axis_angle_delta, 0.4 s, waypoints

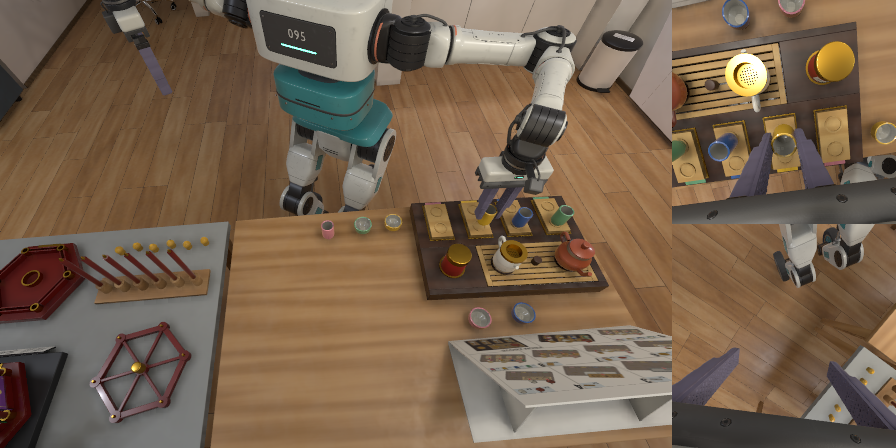R 325 -326 301, 0 0 -100, 51 86 0, 128. L 228 551 131, 0 0 -100, 51 -86 0, 32. Base. Camera 793 468 783, -47 -29 -83, -48 88 -3

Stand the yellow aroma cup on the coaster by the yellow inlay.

right position: 0.0 0.0 0.0
left position: -1.3 0.0 -2.6; rotation: -0.41 0.88 -0.26 0.1; gripper: 0.0
base: 0.0 0.0 0.0
